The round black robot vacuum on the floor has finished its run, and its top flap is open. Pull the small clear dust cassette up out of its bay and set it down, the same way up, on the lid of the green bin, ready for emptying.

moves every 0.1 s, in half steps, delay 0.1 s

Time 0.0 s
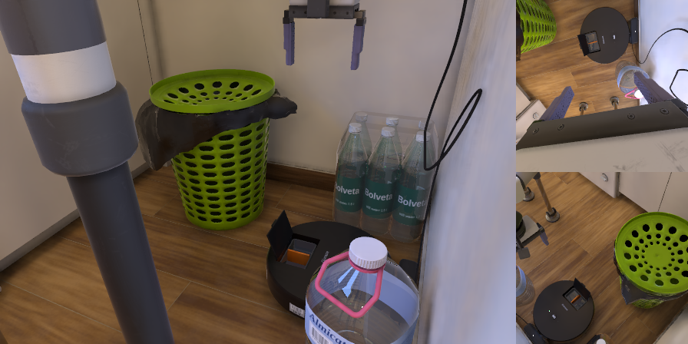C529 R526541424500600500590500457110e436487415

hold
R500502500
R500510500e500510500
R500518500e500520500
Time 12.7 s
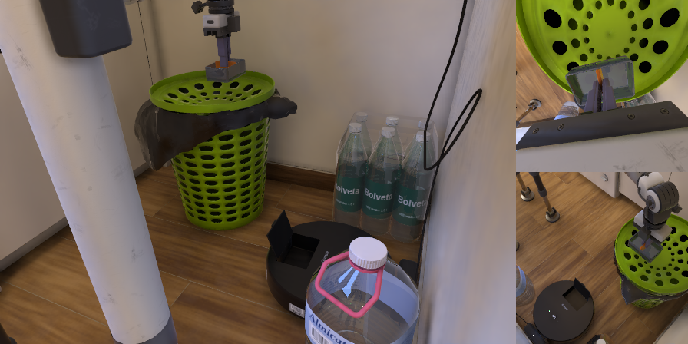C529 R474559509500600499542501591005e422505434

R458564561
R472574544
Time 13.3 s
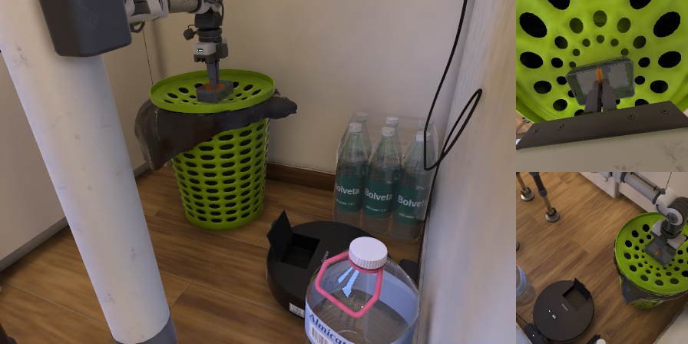C529 R465579522500600499542500591005e436510437

R500516500
hold
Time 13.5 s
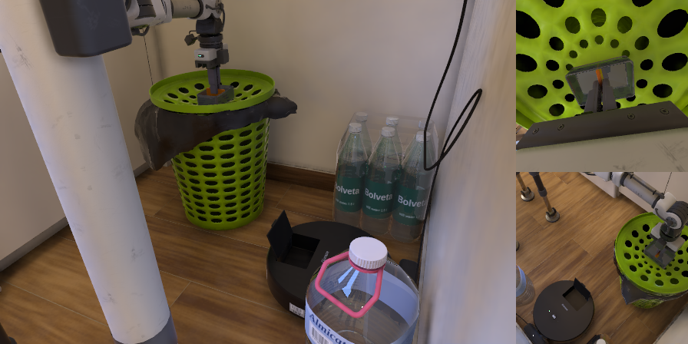C529 R465582522500600500542500591005e438511436

hold
hold
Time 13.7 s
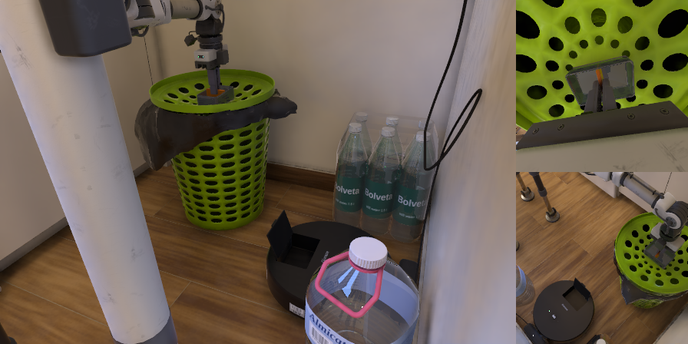C529 R465582522500600500542500591005e438512436

R500506500
R496508501
R500500500
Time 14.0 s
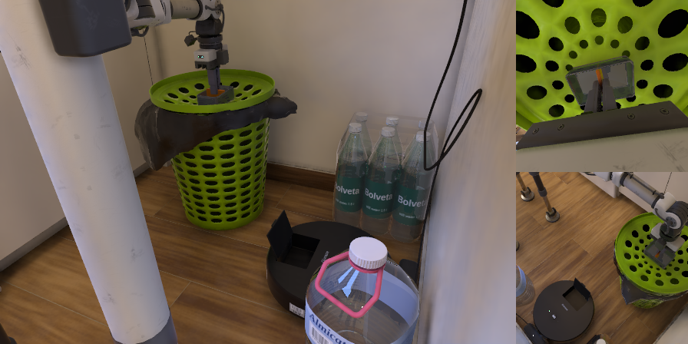C529 R465582522501600500543500590005e438512436

hold
R504500499
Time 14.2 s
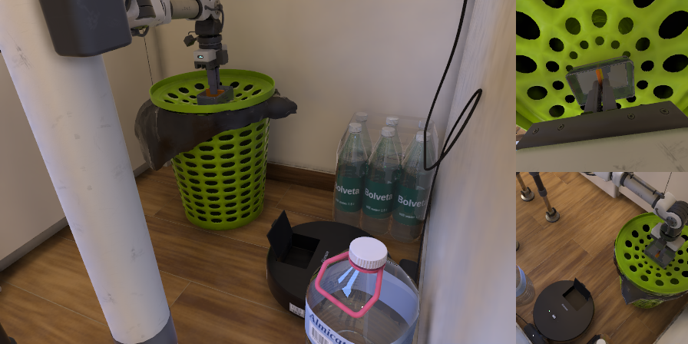C529 R465582522500600500542500591005e438512436

hold
hold
hold
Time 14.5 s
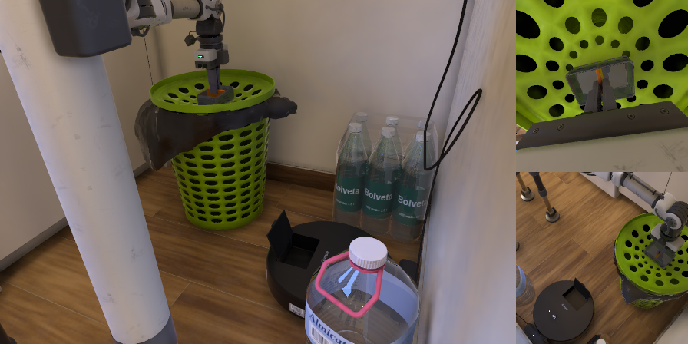C529 R465582522500600500542500591005e438512436

R502502499500500500540
R502502499500500500540
R499502498500500500540
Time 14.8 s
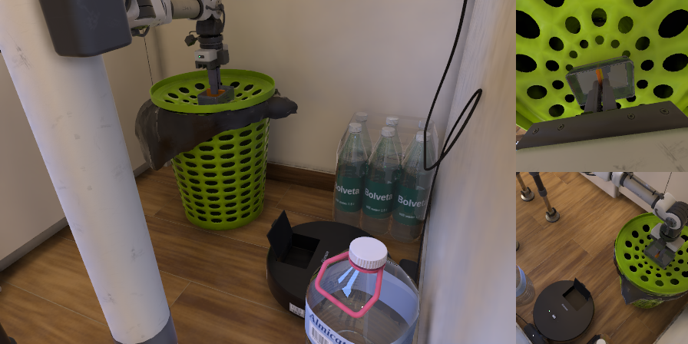C529 R465582522500600500542500591005e438512436

R499502498500500500540
R500500500500500500540
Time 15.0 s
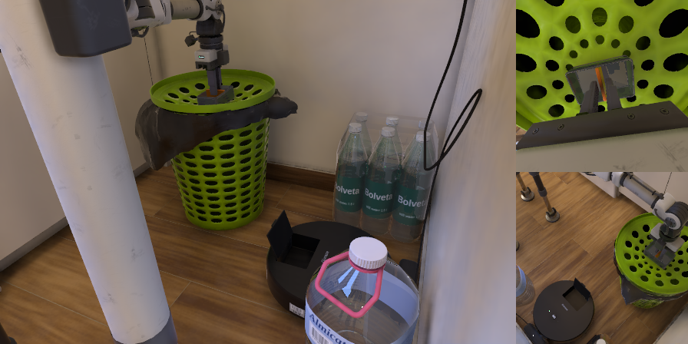C529 R465582522500600500542500591022e438512436

R500500500500500500531
hold
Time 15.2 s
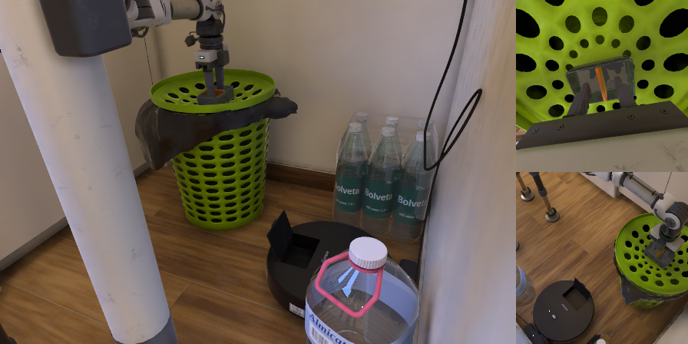C529 R465582522500600500542500591045e438512436

R498500501
hold
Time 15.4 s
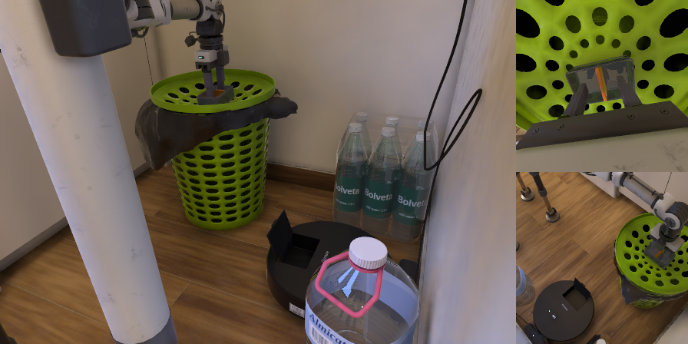C529 R465582522500600500542500591060e437512436

hold
R500496500
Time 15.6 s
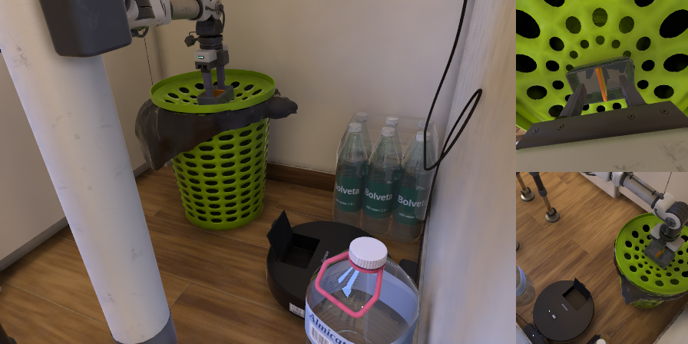C529 R465582522500600500542500591060e438512436

R500486500
R500470500
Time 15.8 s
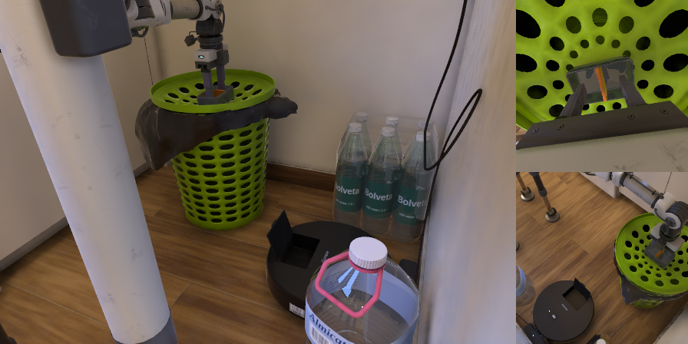C529 R465581522500600500542500591060e437512436

R500452500
R499436498
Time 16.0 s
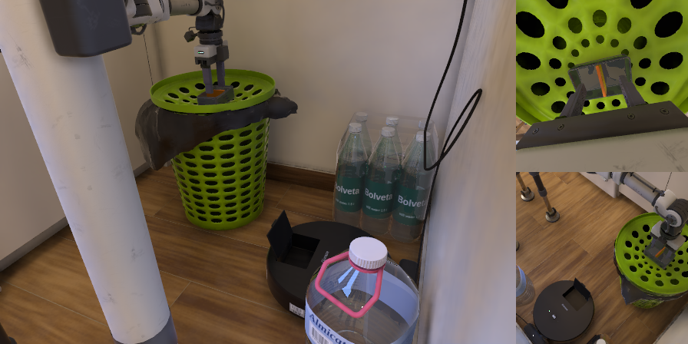C529 R465578522500600500542500591060e436511436

R501418496
R499406490
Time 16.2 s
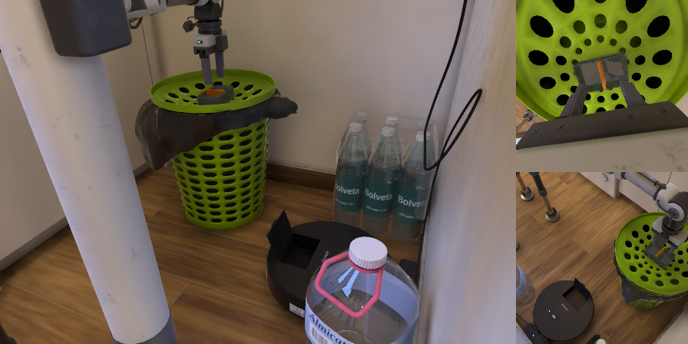C529 R465570522500600500542500591060e434508437

R496400480e460460498
R497406470e452462494
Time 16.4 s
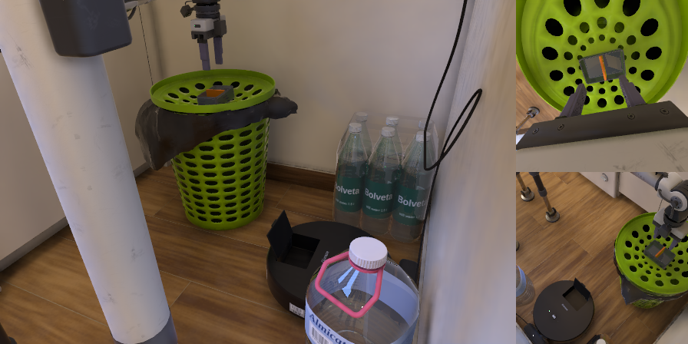C529 R465559520500600500542500591060e431505437

R497424461e452472492
R498444459
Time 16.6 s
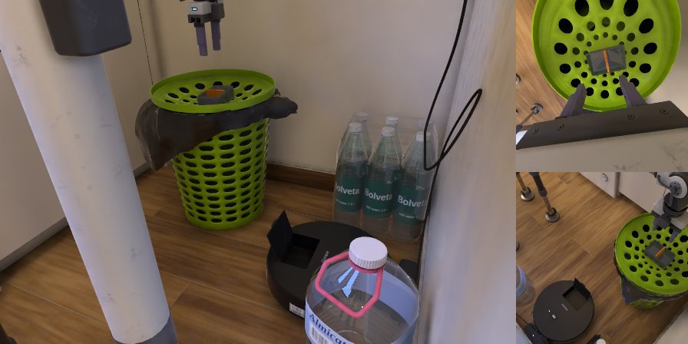C529 R464549517500600501542499591060e426501436

R497462461
R497476470
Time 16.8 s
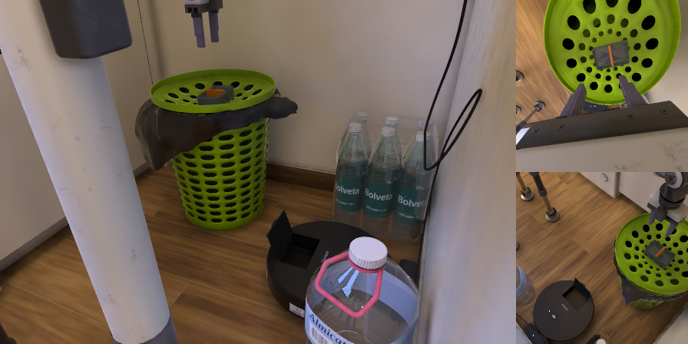C529 R464544512500600501542499591060e420499435

R497490484
hold
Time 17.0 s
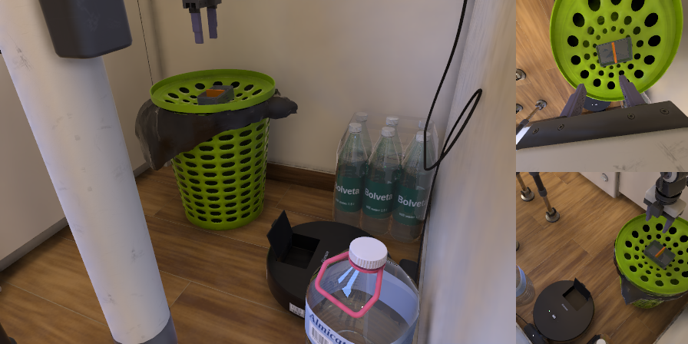C529 R464542509500600500542500591060e417499434

hold
hold
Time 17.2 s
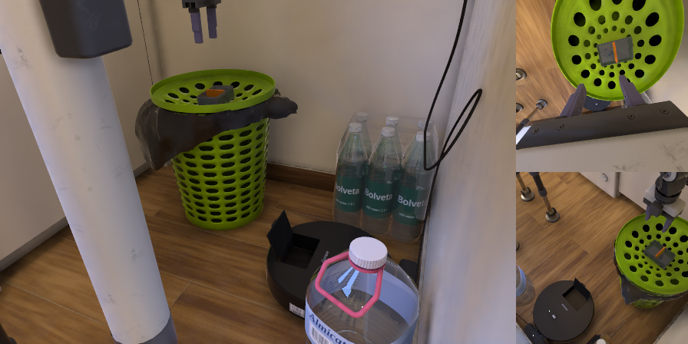C529 R464542509500600500542500591060e416499433

hold
hold
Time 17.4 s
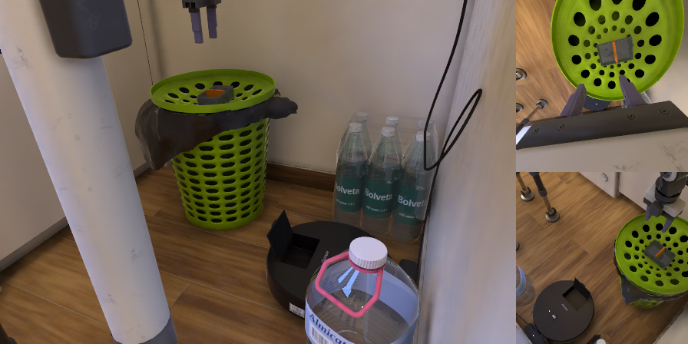C529 R464542509500600500542500591060e417499433

hold
hold
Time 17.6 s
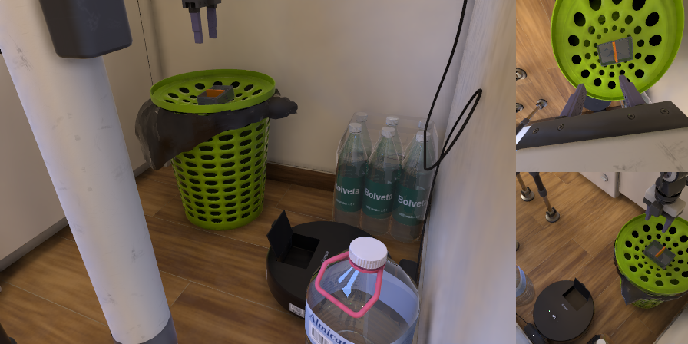C529 R464542509500600500542500591060e417499433

hold
